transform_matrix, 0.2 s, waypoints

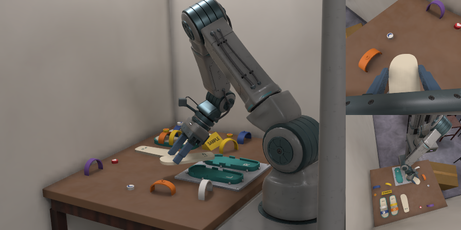R 517 -187 72, 46 48 -75, 72 -69 0, 60. Base. Camera -406 1165 665, 54 -79 -27, -83 -55 -5
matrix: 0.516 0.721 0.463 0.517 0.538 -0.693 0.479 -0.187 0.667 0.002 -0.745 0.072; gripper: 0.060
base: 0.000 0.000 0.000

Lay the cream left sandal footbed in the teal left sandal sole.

matrix: 0.600 0.597 0.533 0.502 0.448 -0.802 0.394 -0.196 0.663 0.002 -0.749 0.074; gripper: 0.050
